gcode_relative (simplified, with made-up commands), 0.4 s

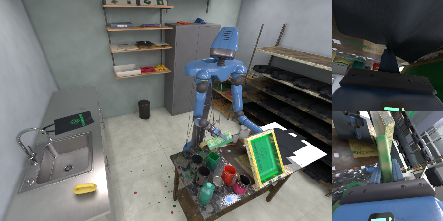R 498 -213 338, 67 61 -43, 67 -24 71, 26. L 580 134 67, 20 -53 -82, 95 30 4, 2. Base. Camera 1187 -1057 1260, -76 33 -56, 39 92 2

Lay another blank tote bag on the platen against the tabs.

T1 G91 G1 X0.0 Y0.0 Z0.0 A0.0 B0.0 C0.0 S0.0
T2 G91 G1 X-2.2 Y-94.9 Z-1.7 A0.0 B0.0 C0.0 S0.0
